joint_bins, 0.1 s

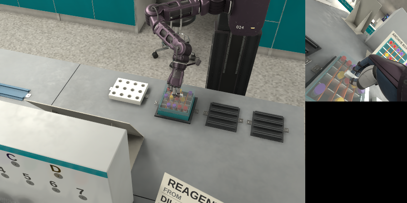R joints 74 75 -83 116 47 -63 65, 494 -314 93, 4 0 -100, 97 -22 4, 7, tips 12 28 104, 20 47 106, 5 49 105, -9 36 47, -18 35 43. Torso joints 667. Base. Camera 1581 -300 1158, -69 -8 -72, -11 99 -1

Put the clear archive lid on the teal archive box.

127 128 128 128 127 129 128 0 127 122 130 129 131 129 128 129 129 128 128 128 128 128 128 128 128 128 128
